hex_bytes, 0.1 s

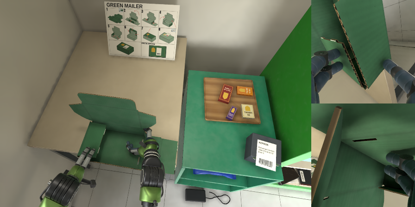R -122 824 287, -56 56 62, -60 25 -76, 77, tips 0 -51 145, 12 44 145, -12 42 146. L -324 794 185, 6 62 78, -47 71 -53, 67, tips 0 41 146, 12 -44 146, -12 -40 147. Base. Camera 859, -3 87 49, 100 4 0

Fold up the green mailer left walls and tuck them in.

8008008008008008006998008008008008008008008008007CC7F97E97E77CD91E7A6800800800800800800800800800800800800
